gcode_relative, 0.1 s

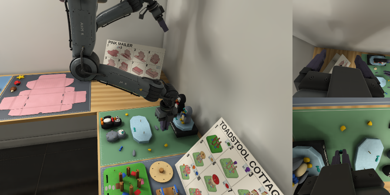R 330 -264 836, 1 0 -100, -97 -23 -1, 11. L 410 252 1180, 56 0 -83, 0 -100 0, 94. Base. Camera 107 -920 1514, 15 79 -59, 99 -15 5

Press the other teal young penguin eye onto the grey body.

T1 G91 G1 X-25.4 Y3.9 Z4.6 A0.0 B0.0 C0.0 S0.0
